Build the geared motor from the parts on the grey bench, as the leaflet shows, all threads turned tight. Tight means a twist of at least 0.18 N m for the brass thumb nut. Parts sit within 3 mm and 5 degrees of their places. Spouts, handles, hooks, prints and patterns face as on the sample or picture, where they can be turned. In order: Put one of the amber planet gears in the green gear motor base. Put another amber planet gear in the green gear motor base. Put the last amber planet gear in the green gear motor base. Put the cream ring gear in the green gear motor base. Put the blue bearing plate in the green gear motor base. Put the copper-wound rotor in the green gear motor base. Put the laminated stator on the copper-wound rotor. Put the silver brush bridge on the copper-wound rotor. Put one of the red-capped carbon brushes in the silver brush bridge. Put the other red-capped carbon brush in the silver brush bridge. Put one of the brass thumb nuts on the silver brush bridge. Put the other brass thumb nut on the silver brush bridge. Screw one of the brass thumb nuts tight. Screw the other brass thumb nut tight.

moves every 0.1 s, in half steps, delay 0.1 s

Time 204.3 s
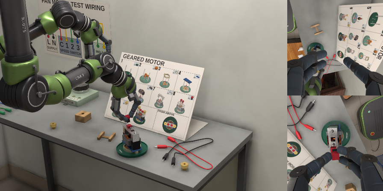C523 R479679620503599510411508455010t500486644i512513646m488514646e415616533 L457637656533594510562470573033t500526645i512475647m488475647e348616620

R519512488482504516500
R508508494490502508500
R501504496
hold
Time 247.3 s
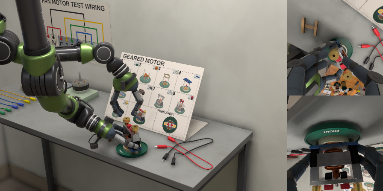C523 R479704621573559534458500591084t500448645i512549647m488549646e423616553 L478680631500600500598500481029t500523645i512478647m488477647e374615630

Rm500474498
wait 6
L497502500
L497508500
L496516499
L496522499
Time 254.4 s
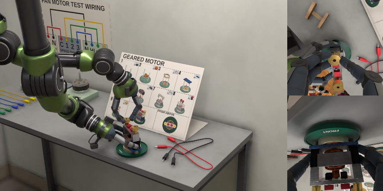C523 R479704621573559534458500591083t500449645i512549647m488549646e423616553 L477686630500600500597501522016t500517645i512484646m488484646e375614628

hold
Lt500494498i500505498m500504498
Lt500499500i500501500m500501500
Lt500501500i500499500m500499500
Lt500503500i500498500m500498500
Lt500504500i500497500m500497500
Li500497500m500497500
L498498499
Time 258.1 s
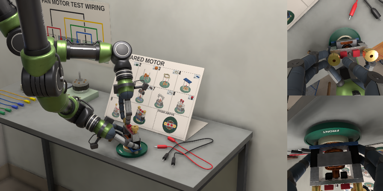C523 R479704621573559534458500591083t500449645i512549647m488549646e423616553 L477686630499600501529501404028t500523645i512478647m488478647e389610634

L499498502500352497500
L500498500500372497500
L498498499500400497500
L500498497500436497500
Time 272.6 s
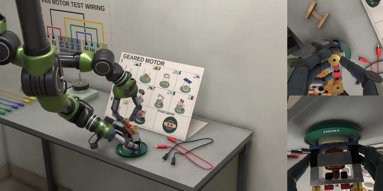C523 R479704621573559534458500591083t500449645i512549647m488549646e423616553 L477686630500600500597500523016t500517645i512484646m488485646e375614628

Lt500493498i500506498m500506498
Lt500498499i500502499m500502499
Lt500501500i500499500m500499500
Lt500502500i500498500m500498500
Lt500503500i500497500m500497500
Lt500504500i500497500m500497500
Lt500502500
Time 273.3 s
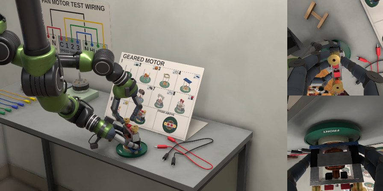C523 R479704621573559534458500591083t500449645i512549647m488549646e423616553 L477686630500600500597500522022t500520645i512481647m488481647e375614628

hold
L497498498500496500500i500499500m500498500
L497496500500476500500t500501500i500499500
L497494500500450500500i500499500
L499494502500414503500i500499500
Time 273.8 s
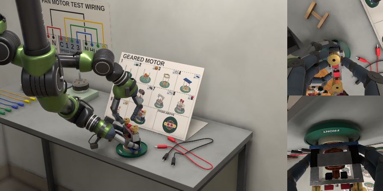C523 R479704621573559534458500591083t500449645i512549647m488549646e423616553 L477686630500600500597500525026t500522645i512479647m488479647e375614628

L499496502500386503500t500501501
L500498503502362501500
L500498503503350500500
L499496502504344498500
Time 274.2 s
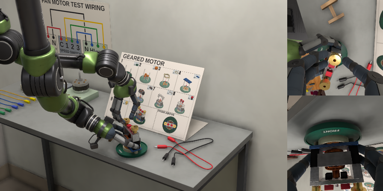C523 R479704621573559534458500591083t500449645i512549647m488549646e423616553 L476686631498600499572502569028t500523646i512478647m488478647e380613626

L496496502503342500500
L496496502504342501500
L494496501503342502500
L494496501503342502500
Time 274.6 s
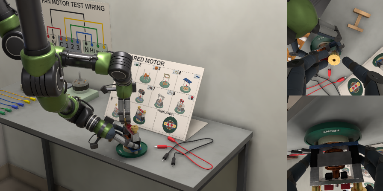C523 R479704621573559534458500591083t500449645i512549647m488549646e423616553 L476686631501600499497501600028t500523646i512478647m488478647e394608624

L493496500500342503500
L494496498500342503500
L494496498500342503500
L494494498500342503500
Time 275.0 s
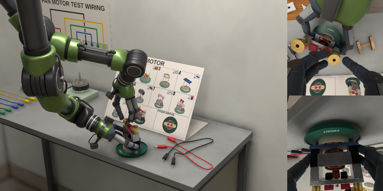C523 R479704621573559534458500591083t500449645i512549647m488549646e423616553 L476686631501600499424501565028t500523646i512478647m488478647e408600625

L494496498499342504500
L497496498499342504500
L497496498498342503500
L500496497499342502500
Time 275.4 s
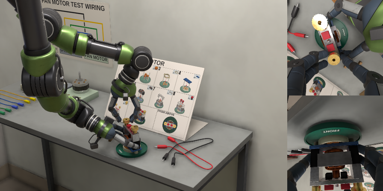C523 R479704621573559534458500591083t500449645i512549647m488549646e423616553 L476686630501600500401501487028t500523646i512478647m488478647e413597630

L498498496499342502500
L498498496499342502500
L498498496496342502500
L498496496497342500500
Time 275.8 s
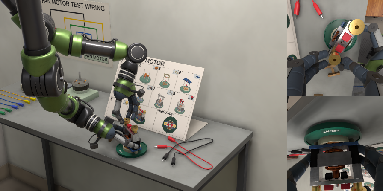C523 R479704621573559534458500591083t500449645i512549647m488549646e423616553 L477686630501600502443502418028t500523646i512478647m488478647e405602634

L500496497497342500500
L500498497497342500500
L501498498497342500500
L500500500498344499500
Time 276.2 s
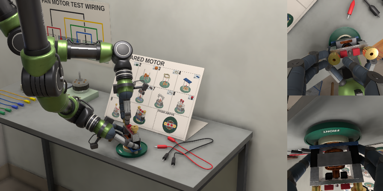C523 R479704621573559534458500591083t500449645i512549647m488549646e423616553 L477686630500600501513501401028t500523646i512478647m488478647e390610634

L500500500500348497500
L500502500500366497500
L498502499500390497500
L501500498500426497500
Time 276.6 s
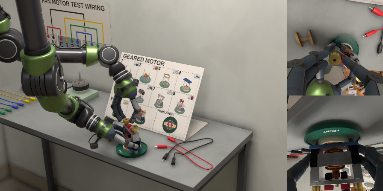C523 R479704621573559534458500591083t500449645i512549647m488549646e423616553 L477686630498600500587502450028t500523646i512478647m488478647e378614631

L500500497500458497500
hold
hold
L498498499
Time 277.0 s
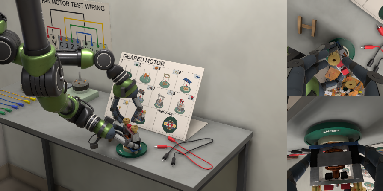C523 R479704621573559534458500591083t500449645i512549647m488549646e423616553 L477686630500600500598500480028t500523646i512478647m488478647e375614630

hold
Lt500497500i500503500m500503500
L497498500t500494500i500505500m500505500
Li500505500m500505500
Lt500494500i500505500m500506500
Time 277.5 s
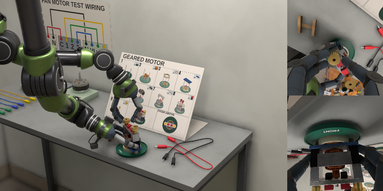C523 R479704621573559534458500591083t500449645i512549647m488549646e423616553 L477686630500600500598500481024t500521646i512480647m488480647e375614630

Lt500499500i500505500m500506500
L498500499500518500500t500497499i500502499m500502499
L498500499500542500500t500493497i500505498m500504498
L500500497500578500500t500488495i500507497m500507497
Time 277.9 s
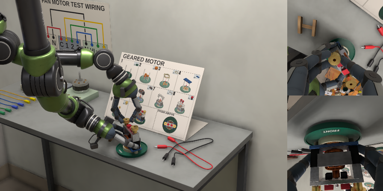C523 R479704621573559534458500591083t500449645i512549647m488549646e423616553 L477686630500600500597500477018t500519646i512483647m488484647e375614630

L500498497501610498500t500491497i500505498m500505498
L498498496501636498500t500491497i500506498m500505498
L498496496500650497500t500490497m500506498
L498496496497656498500t500489496i500507498m500507498
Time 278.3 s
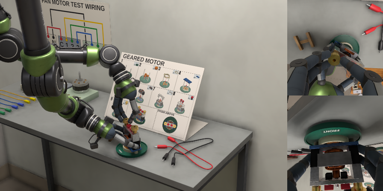C523 R479704621573559534458500591083t500449645i512549647m488549646e423616553 L477686630499600502570502429016t500517645i512484646m488484646e380613631

L497496498496658499500
L497496498496660499500i500508497m500507497
L494496498497660500500
L494496498497660500500
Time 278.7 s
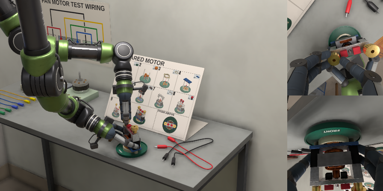C523 R479704621573559534458500591083t500449645i512549647m488549646e423616553 L476687630501600501495501400016t500517645i512484646m488484646e393609634

L493496500499658502500
L494496501499658502500
L494496501500658503500
L494496501500658503500
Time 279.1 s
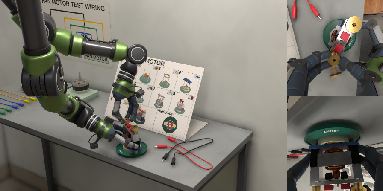C523 R479704622573559534458500591083t500449645i512549647m488549646e423616553 L476687630502600500422502437016t500517645i512484646m488484646e407601634

L494496501502660504500
L496496502503660502500
L496496502503660502500
L498498503502660501500
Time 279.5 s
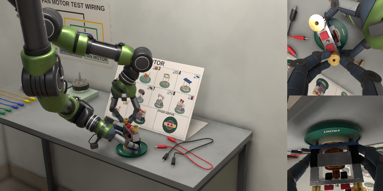C523 R479704621573559534458500591083t500449645i512549647m488549646e423616553 L476687631501600499401501515016t500517645i512484646m488484646e413596629

L498498503502660501500
L498498503503660500500
L499498502504660498500
L499498502504660498500
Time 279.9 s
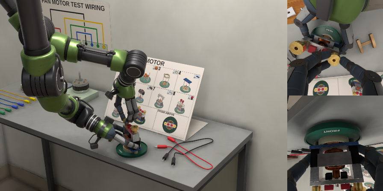C523 R479704621573559534458500591083t500449645i512549647m488549646e423616553 L476687631500600498445502584016t500517645i512484646m488484646e406602625

L500498500504660498500
L500498500504660498500
L500498500502660497500
L500498500502658497500
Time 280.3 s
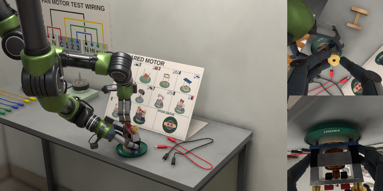C523 R479704621573559534458500591083t500449645i512549647m488549646e423616553 L477687631499600498525502597016t500517645i512484646m488484646e391609624

L498496499501656496500
L498496499502640494500
L497496498500618493500
L498496499500584493500
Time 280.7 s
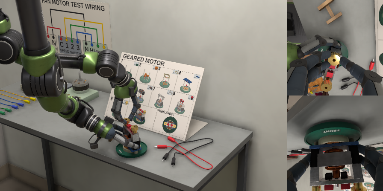C523 R479704621573559534458500591083t500449645i512549647m488549646e423616553 L477687631498600499587502549016t500517645i512484646m488484646e379613627

L498496499501550496500
hold
hold
hold
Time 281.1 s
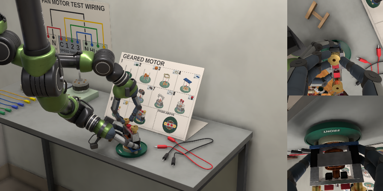C523 R479704621573559534458500591083t500449645i512549647m488549646e423616553 L477686631499600500597501523016t500517645i512484646m488484646e375614628

Lt500491497i500507498m500506499
Lt500493498i500505498m500504499
Lt500497499i500502499m500502499
Lt500500499i500500499m500500499
Lt500501500i500499500m500499500
Lt500502500i500497500m500497500
Lt500503500i500496500m500496500
Lt500503500
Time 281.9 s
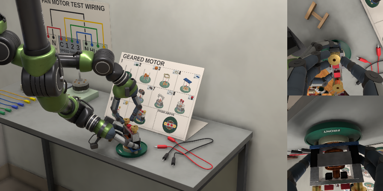C523 R479704621573559534458500591083t500449645i512549647m488549646e423616553 L477686631500600500597500522021t500519646i512481646m488482646e375614628

Lt500503500
hold
L500498500500486500500m500499500
L500494500500464500500i500499500
L499494502500432500500
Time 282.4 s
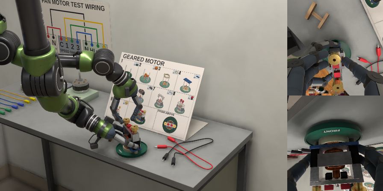C523 R479704621573559534458500591083t500449645i512549647m488549646e423616553 L477686631500600500597500524027t500523646i512479646m488479646e375614628

L499494502500398500500
L499498502502372501500
L499498502503358500500
L500496503503352500500
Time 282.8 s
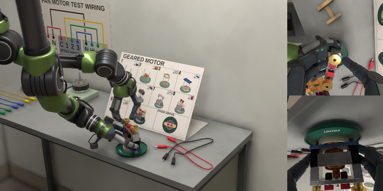C523 R479704621573559534458500591083t500449645i512549647m488549646e423616553 L476686631499600499578502563028t500523646i512478646m488478646e379614627

L499496502504350498500
L498496503503350500500
L496496502504350501500
L494496501503350502500
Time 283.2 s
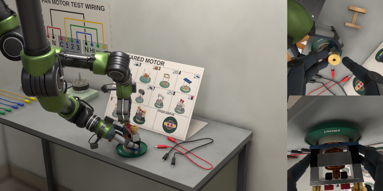C523 R479704621573559534458500591083t500449645i512549647m488549646e423616553 L476686631500600499510501599028t500523646i512478646m488478646e391609624

L496496499502350504500
L494496498500350503500
L494494498500350503500
L494496498500350503500
